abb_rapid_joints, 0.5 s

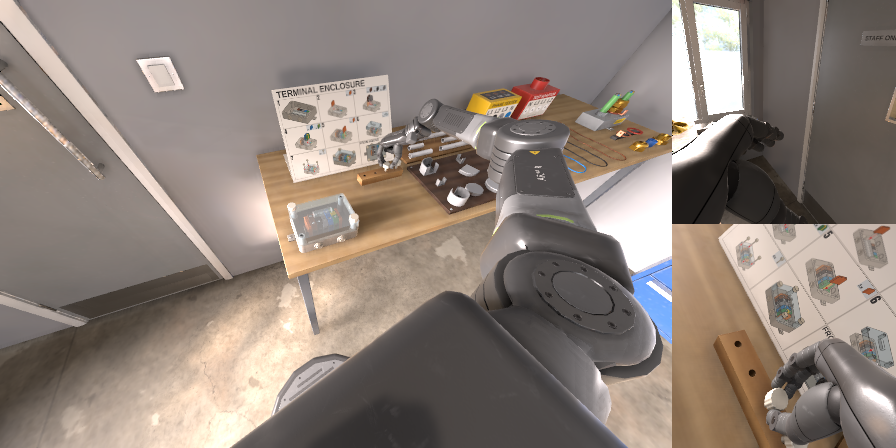R joints 84 64 -101 46 130 -50 -55, 536 -569 59, 0 -1 -100, 93 37 0, 19, tips 14 29 125, 24 64 126, 6 62 126, -10 40 66, -21 39 60. L joints 77 121 -30 139 75 -72 102, 294 443 449, 74 -9 -66, -40 -86 -33, 96, tips 15 12 123, 21 -106 124, 4 -106 125, -13 -107 122, -28 -104 102. Torso joints 346. Base. Head -32 50. Camera 59 -42 553, 53 -34 -78, -54 -84 0
T_ROB_R: MoveAbsJ [84.0,63.8,-100.8,46.4,129.6,-50.2,-54.5], vmax, fine, tool0;
T_ROB_R: g_MoveTo 19.0;
T_ROB_R: Set_thumb [14.5,29.0,125.2];
T_ROB_R: Set_index [24.1,64.1,125.9];
T_ROB_R: Set_middle [6.1,61.9,125.9];
T_ROB_R: Set_ring [-9.8,40.3,65.9];
T_ROB_R: Set_little [-20.9,39.2,59.6];
T_ROB_L: MoveAbsJ [77.0,121.2,-30.0,139.2,75.5,-71.9,101.8], vmax, fine, tool0;
T_ROB_L: g_MoveTo 96.0;
T_ROB_L: Set_thumb [15.0,12.0,123.1];
T_ROB_L: Set_index [21.1,-105.6,124.2];
T_ROB_L: Set_middle [4.0,-106.2,125.3];
T_ROB_L: Set_ring [-12.6,-106.9,121.5];
T_ROB_L: Set_little [-28.2,-104.4,102.2];
Set_torso [346.1];
Set_base [0.0,0.0,0.0];
Set_head [-32.3,50.5];

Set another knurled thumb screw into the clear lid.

T_ROB_R: MoveAbsJ [86.2,64.6,-100.8,47.6,127.8,-51.7,-52.9], vmax, fine, tool0;
T_ROB_R: g_MoveTo 2.1;
T_ROB_R: Set_thumb [16.6,48.7,118.9];
T_ROB_R: Set_index [22.3,55.0,123.0];
T_ROB_R: Set_middle [6.1,54.2,122.5];
T_ROB_R: Set_ring [-9.8,40.2,61.2];
T_ROB_R: Set_little [-20.1,40.3,55.0];
T_ROB_L: MoveAbsJ [77.1,121.2,-30.0,139.2,75.5,-71.9,101.8], vmax, fine, tool0;
Set_base [0.1,-0.2,0.0];
